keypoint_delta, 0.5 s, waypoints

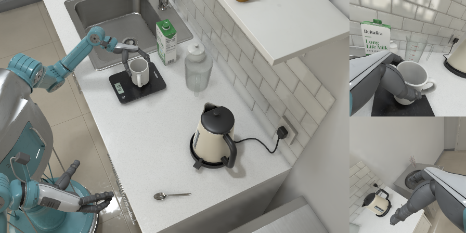R -201 839 358, 49 50 71, 73 20 -65, 96, tips 15 -12 123, 21 106 124, 4 106 125. L -146 1184 1010, 41 60 -69, -86 0 -51, 71, tips 14 -4 125, 21 -90 126, 4 -90 125. Camera 2197, 0 84 55, 100 0 0

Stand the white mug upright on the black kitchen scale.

R500500500 L500512500514500508488500492t504470497i500520499m500510499
